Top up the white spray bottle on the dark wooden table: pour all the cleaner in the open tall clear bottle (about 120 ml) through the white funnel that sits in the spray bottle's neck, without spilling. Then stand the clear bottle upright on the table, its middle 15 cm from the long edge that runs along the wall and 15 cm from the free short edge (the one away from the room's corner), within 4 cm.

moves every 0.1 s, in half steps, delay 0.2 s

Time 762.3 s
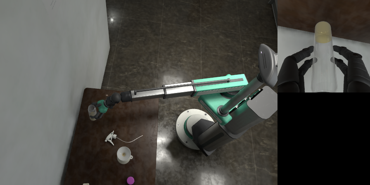C564 R437873386428566478529500404045t519469646i518530646m482526646r482473646e506832404

hold
hold
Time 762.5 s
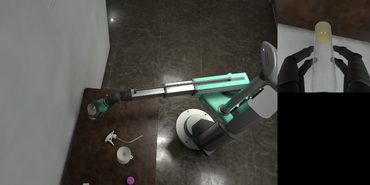C564 R437870386429567479529500404045t519469646i518530646m482526646r482473646e505829404

hold
hold
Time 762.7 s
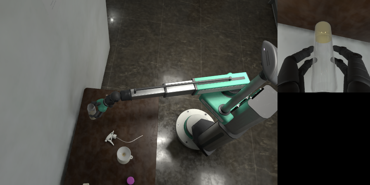C564 R437870386429567479529500404045t519469646i518530646m482526646r482473646e505829404

R505500497504498501500
R510500492508496502500
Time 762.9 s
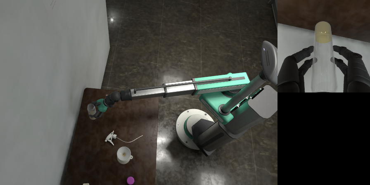C564 R437870386429567479529500404045t519469646i518530646m482526646r482473646e505829404

R516500483512494502500
R521500476516494503500
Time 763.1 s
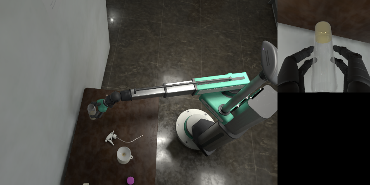C564 R438870386429568480530503405045t519469646i518530646m482526646r482473646e506829403

R529500469522492505500
R534500464527488506500
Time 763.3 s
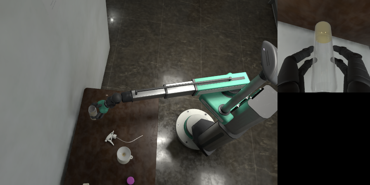C564 R440871383429568482532509406045t519469646i518530646m482526646r482473646e508829399

R536500463529486506500
R537500461530486504500
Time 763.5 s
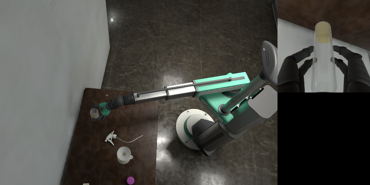C564 R444871379428568486536519409045t519469646i518530646m482526646r482473646e512829394

R537498461530488504500
R537496459530486504500
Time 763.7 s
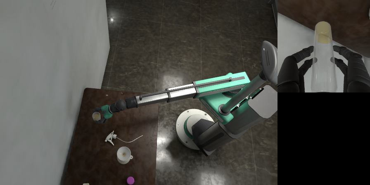C564 R448871375427568490540530414045t519469646i518530646m482526646r482473646e517829388

R537494461529486506500
R537492461529486506500
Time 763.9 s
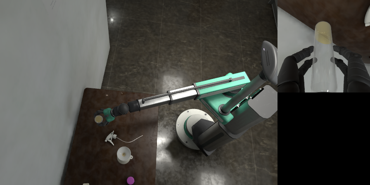C564 R452870371427568494544540420045t519469646i518530646m482526646r482473646e521829382

R537492459529486506500
R537490461529486506500
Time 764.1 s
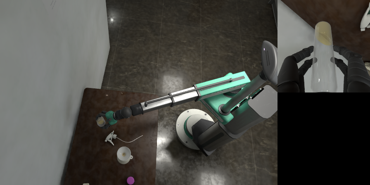C564 R457869365425566498548552430045t519469646i518530646m482526646r482473646e525829377

R537490461529486506500
R537490461529486506500
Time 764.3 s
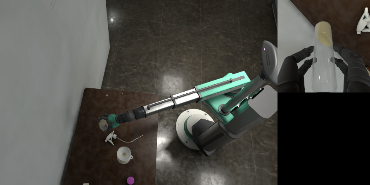C564 R460868362424565500550559436045t519469646i518530646m482526646r482473646e530828371

R537488459529486506500
R537488459529486506500
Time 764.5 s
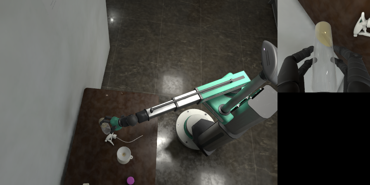C564 R464867358422563503551567446045t519469646i518530646m482526646r482473646e534828366

R537488461529488506500
R537486459529486506500
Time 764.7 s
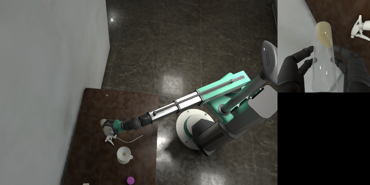C564 R468866353421560506552573457045t519469646i518530646m482526646r482473646e539828361

R535486460527486506500
R532486464525488505500
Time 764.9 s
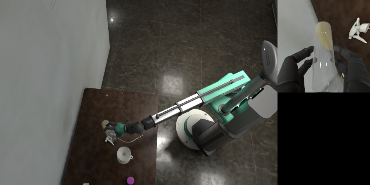C564 R473864348418557509553580471045t519469646i518530646m482526646r482473646e544828355

R529488469523490505500
R524488472520492504500
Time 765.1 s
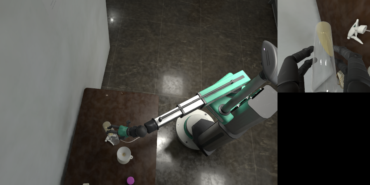C564 R475863345417555511552582479045t519469646i518530646m482526646r482473646e548828351

R519490477516492503500
R516494483514494503500
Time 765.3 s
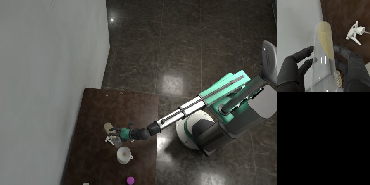C564 R478861342416553512552585487045t519469646i518530646m482526646r482473646e551828348

R512494490510496502500
R508496491505498503500
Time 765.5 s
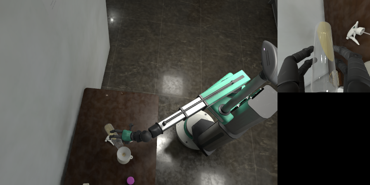C564 R480860340415552513551586493045t519469646i518530646m482526646r482473646e553828346

hold
R500500498
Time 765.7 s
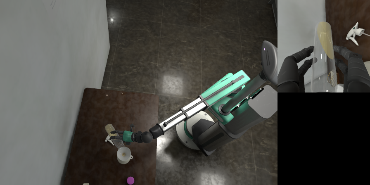C564 R481860339415551513551586495045t519469646i518530646m482526646r482473646e554829345

hold
Ri500474491r500522493
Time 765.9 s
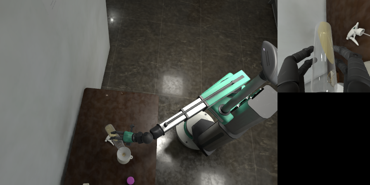C564 R481860339415550513550586495045t519469646i518530646m482526646r482473646e554829345

R500500500502498500500
R500498500506500499500
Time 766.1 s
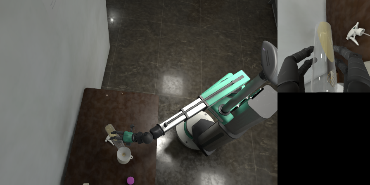C564 R481860339415551513550586495045t519469646i518530646m482526646r482473646e554829345

R500496498510500500500
R501494496514500501500
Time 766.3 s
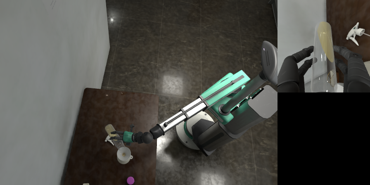C564 R481860339415550514551586497045t519469646i518530646m482526646r482473646e554829344

R502492498516500501500
R503494497514498501500
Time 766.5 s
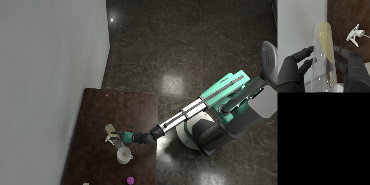C564 R481859339415549516550586501045t519469646i518530646m482526646r482473646e554829342

R501492496514498501500
R501492496514498501500
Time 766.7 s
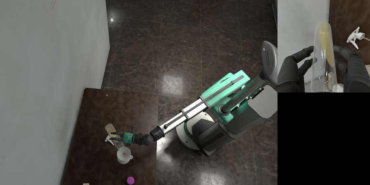C564 R481859338414548518550586506045t519469646i518530646m482526646r482473646e554829341

R503494497514498501500t500519495i500473492m500476492r500525492
R502494498512500501500
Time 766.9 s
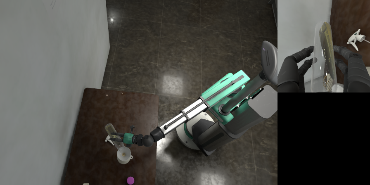C564 R481858338414547520550586511045t519469646i518530646m482526646r482473646e554829340

R500494498510500500500
R500496498508500500500
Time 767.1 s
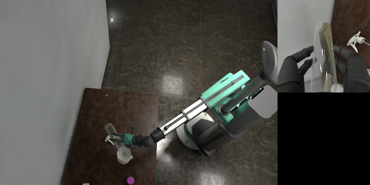C564 R481857338414546522550585515045t519469646i518530647m482526646r482473646e555829338

R500496500506500499500
R500496500
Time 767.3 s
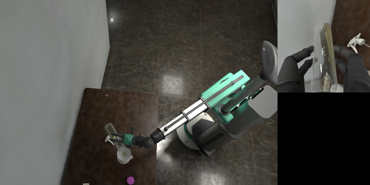C564 R481857338414545524550585518045t519469646i518530647m482526646r482474646e554829337

R500496498504498501500
R502498498504498499500
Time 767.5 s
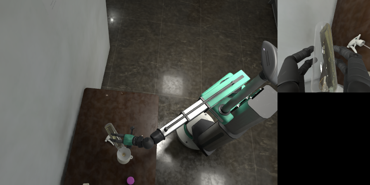C564 R481857338414545525550585519045t519469646i518530647m482526646r482474646e554829337

R502498500504500499500
hold
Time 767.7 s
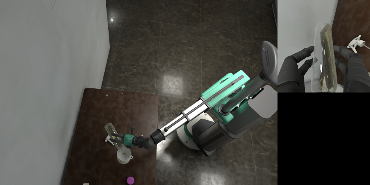C564 R482856337414545525550584521045t519469646i518530647m482526646r482474646e555829337

R500498500504500501500
R500498500
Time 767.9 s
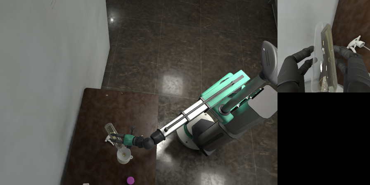C564 R482856337414544525550584522045t519469646i518530647m482526646r482474646e555829337

R500498500504500499500
R500498500
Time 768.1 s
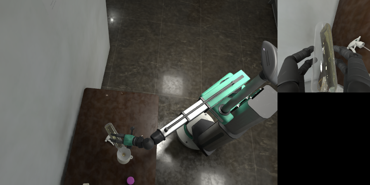C564 R482856337414544526550584523045t519469646i518530647m482526646r482474646e555829336

R500498500504500501500
R500496500504500501500
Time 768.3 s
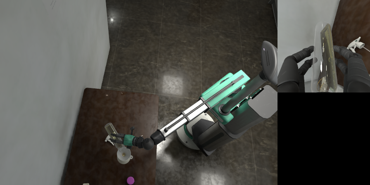C564 R481856337414544526550583524045t519469646i518530647m482526646r482474646e555829336

R500498500504500499500
R500498500
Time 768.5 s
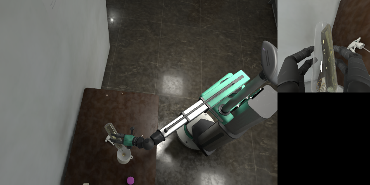C564 R481856337414543527550583526045t519469646i518530647m482526646r482474646e555829336

R500498500502500500500
R500498502504500501500
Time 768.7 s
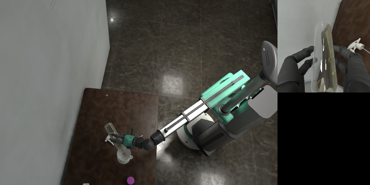C564 R481855337414544528550582527045t519469646i518530647m482526646r482474646e554829335

R500498500504500499500
R500498500504500499500
